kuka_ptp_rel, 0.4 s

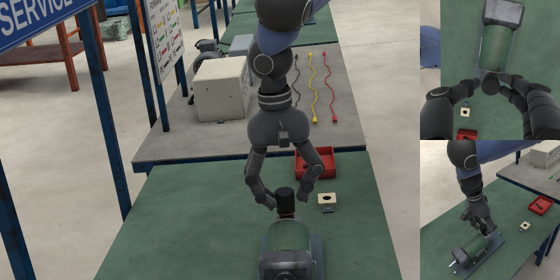R joints 110 13 -105 88 -81 20 157, 805 44 147, -1 0 -100, 99 12 -1, 38, tips 0 -31 176, 15 29 178, -15 30 178. Torso joints 591. Base. Camera 733 1033 667, 19 -91 -37, -98 -14 -14

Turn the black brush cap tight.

PTP_REL {A1 2.68, A2 -0.61, A3 -4.13, A4 0.62, A5 3.69, A6 2.57, A7 -40.34}
GRIP(41.0)
SET_middle({middle_x 0.0, middle_y -1.0, middle_z 0.0})
SET_torso({t1 -1.1})
